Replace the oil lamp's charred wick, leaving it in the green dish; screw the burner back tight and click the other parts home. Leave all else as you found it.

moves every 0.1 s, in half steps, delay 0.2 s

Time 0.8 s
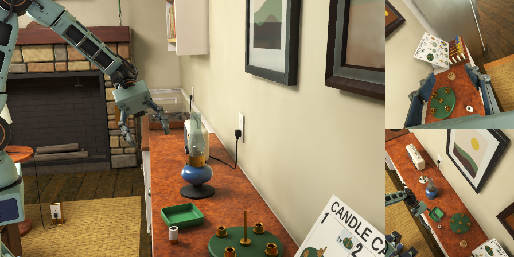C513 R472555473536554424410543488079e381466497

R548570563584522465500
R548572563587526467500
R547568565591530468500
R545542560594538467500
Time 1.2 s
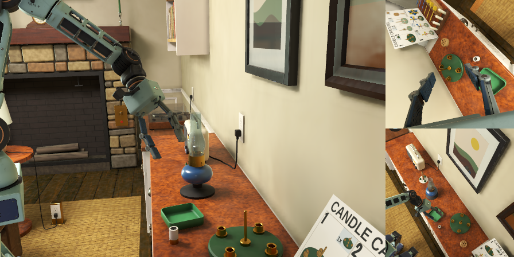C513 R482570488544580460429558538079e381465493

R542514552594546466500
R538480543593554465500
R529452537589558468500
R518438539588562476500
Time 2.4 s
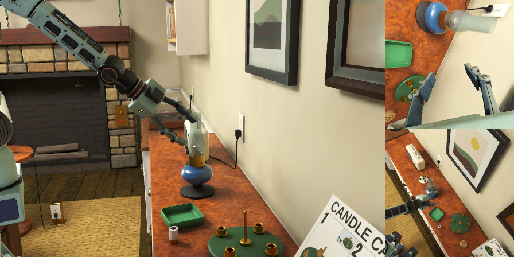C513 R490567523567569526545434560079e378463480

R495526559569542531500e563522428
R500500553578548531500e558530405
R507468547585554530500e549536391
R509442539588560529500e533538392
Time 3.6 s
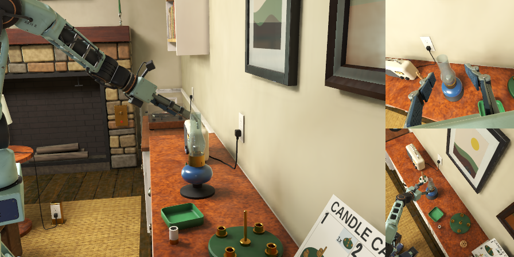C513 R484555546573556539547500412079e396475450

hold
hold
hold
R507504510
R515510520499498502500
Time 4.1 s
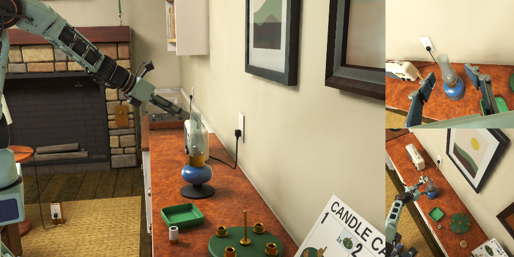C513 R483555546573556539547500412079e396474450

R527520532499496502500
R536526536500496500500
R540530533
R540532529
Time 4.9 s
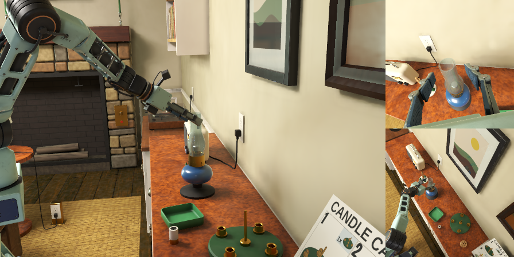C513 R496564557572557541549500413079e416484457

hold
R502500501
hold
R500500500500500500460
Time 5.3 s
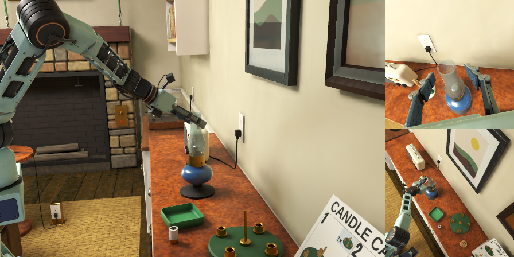C513 R498566558572557541549500413079e418485457

R500500500500500500460
R500500500500500500460
R500500500500500500461
hold
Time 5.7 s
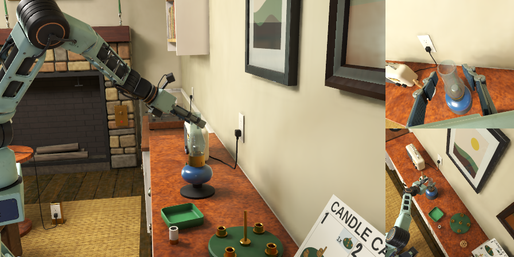C513 R498566558572557541549500413053e418485457

hold
R500500500
hold
R500492500
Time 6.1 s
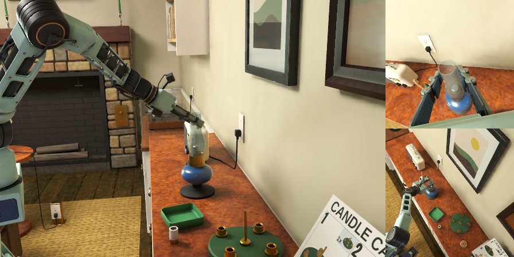C513 R498566558572557541549500413040e418485457

R500480500
R500460500
R500436500
R498434499e456466506
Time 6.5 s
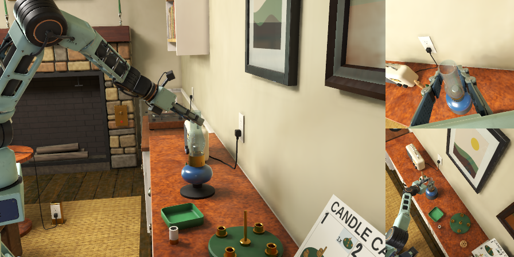C513 R498561558572557541549500413040e414482458

R497450501e470480504
R502472501e481488503
R502488501
hold
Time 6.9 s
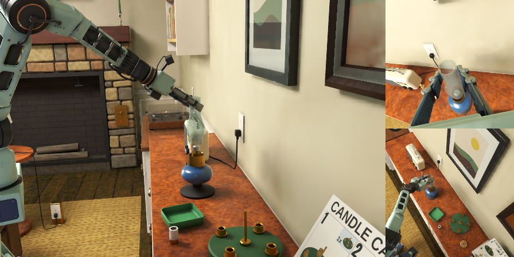C513 R498551558571557541549500413040e407477460

hold
hold
R502486496
R506474492
R518480480500502500500
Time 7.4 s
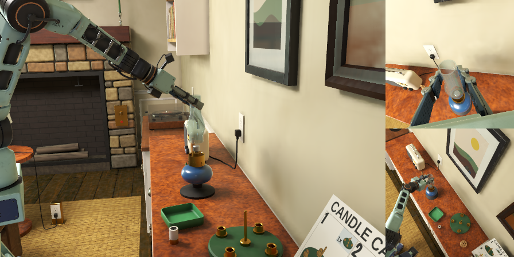C513 R498550558572557541549500413040e406476460

R535496465501504498500
R550524448501508498500
R552550438500510500500e536530473
R549568439501510498500e548542467
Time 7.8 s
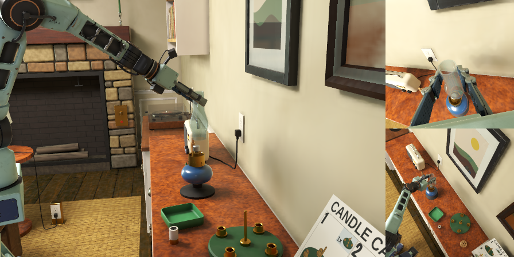C513 R504547552573556539547500412040e406477457

R546578442501512498500e552550468
R538584449500512500500e553558469
R533588451500512500500e555564470
R528592458500512500500e554570472
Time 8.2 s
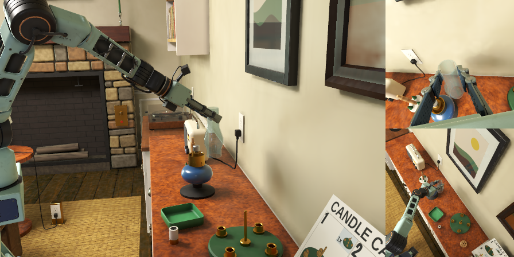C513 R514563539576556533540500408040e417488450

R521594468500510500500
R514592478500508500500
R507580485500506500500
R501560492500504500500
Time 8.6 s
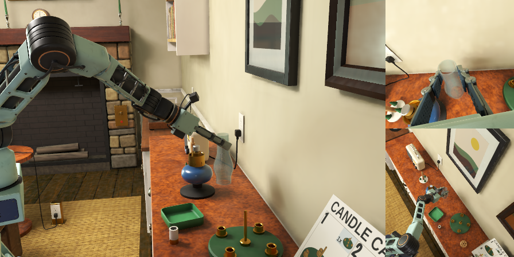C513 R520584531579556527532500405040e429504445

R499540497
R500518500
hold
hold
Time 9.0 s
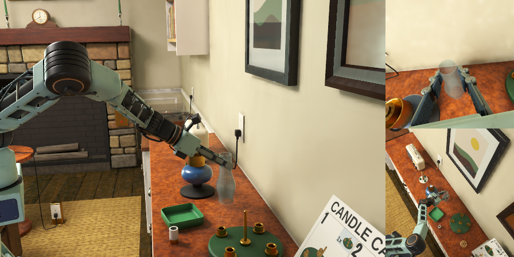C513 R521595530579555525530500405040e433512444

hold
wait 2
R500504500
R500508500
R500510500
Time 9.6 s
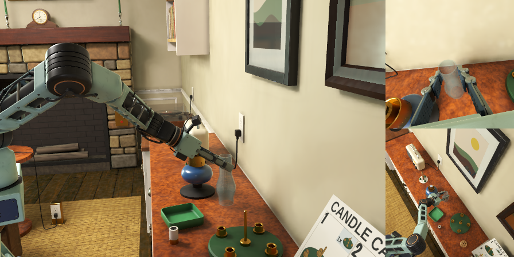C513 R521596530579556525530500405040e433512444

R498510499
R498510499
R499510502
R500500500
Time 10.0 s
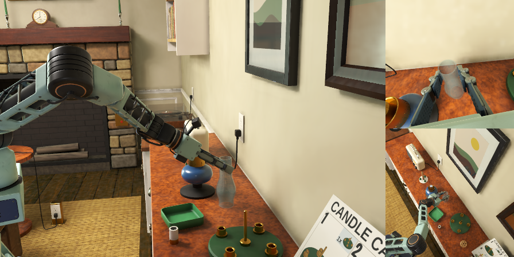C513 R521598530579556525530500404040e434513444

hold
hold
hold
hold
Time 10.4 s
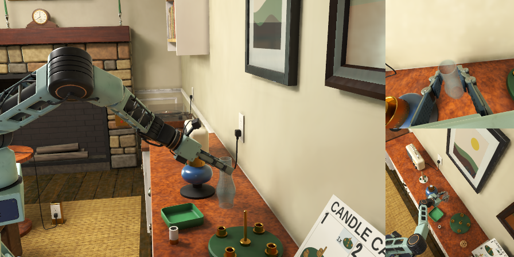C513 R521598530579556525530500404040e434513444

hold
R500500500500500500517
hold
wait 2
R497498501
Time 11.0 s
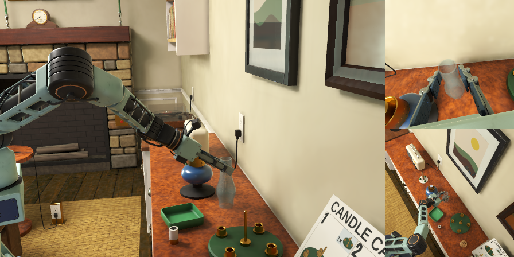C513 R521598530579555525530500404057e434513444

R492490499
R483480494
R466464493
R451450498499496502495
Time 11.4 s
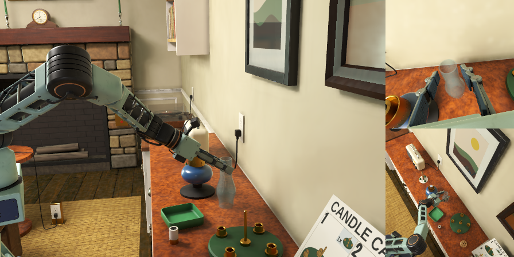C513 R519596529579556525530500404057e432511443

R439448519498490504500
R430454543498486504500
R426462561498484505500
R426470572497482507500
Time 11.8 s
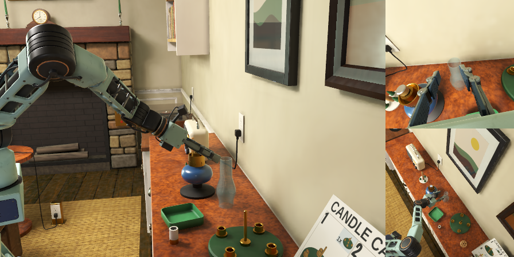C513 R506585533577557529536500407052e424499443

R434478573497482507500e487466534
R442486570498484505500e497480531
R463496553498490504500e505492528
R484504535e511502520
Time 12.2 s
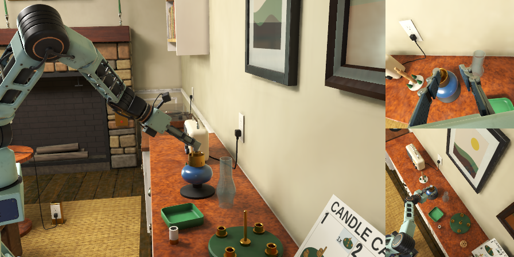C513 R491580548570561537547500412052e420491450

R498506519e508504510
R499504506502498501500e504502502
R500500500e499500497
Re499500497
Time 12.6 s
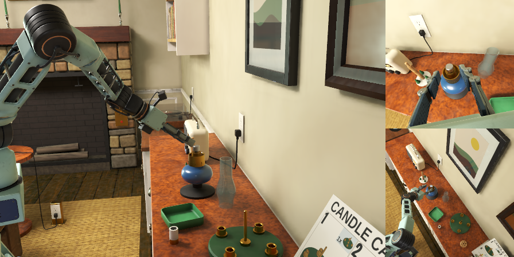C513 R489581553569562539549500413052e422491453

hold
hold
R509506504
R519516511
R530524516
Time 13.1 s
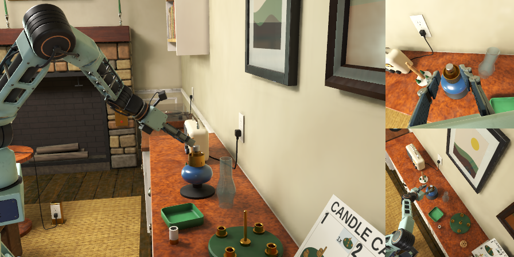C513 R489581553568562539550500413052e423492453

R531528518
R524524515
R516516509
R507506503
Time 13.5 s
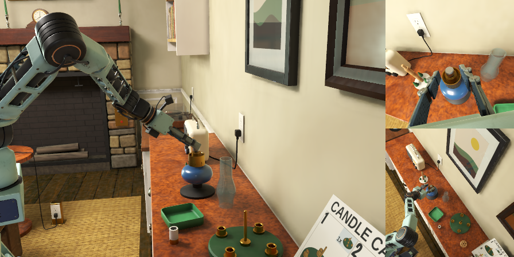C513 R495586557568562539549500413052e429498457

hold
hold
R500500500500500500461
hold
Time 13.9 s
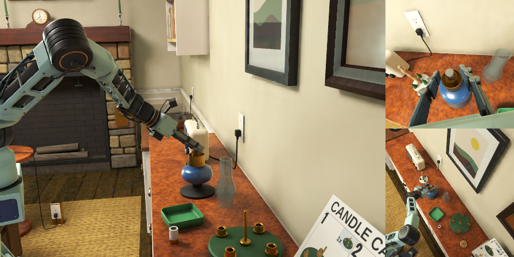C513 R497587557568562539550500413052e430499457

hold
hold
hold
hold
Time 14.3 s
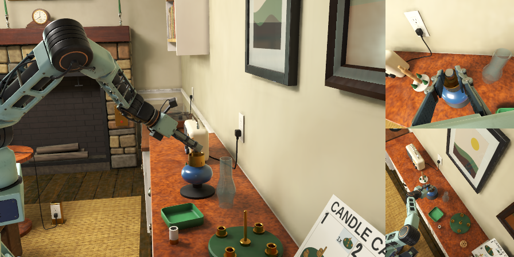C513 R497587558568562539550500413024e430499457

hold
hold
R500496500
R500488500
R500478500
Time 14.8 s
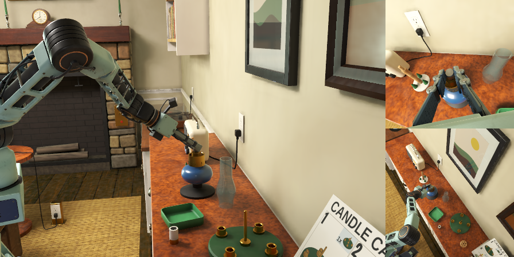C513 R497587558568562539550501413023e430499457

R500474500
R500474500
R500476500
R500482500
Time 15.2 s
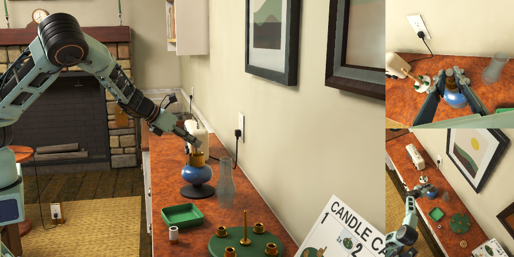C513 R497582557568562539549500413023e427494457

R500492500
hold
hold
R496488498
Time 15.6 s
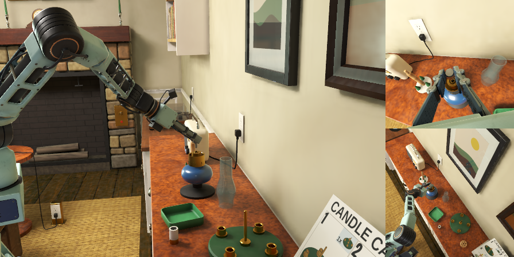C513 R497580557568562539550500413023e425493458

R493478492500502500500
R479488478500504500500e482486487
R466510463500506500500e486496476
R458538453500510500500e501512474
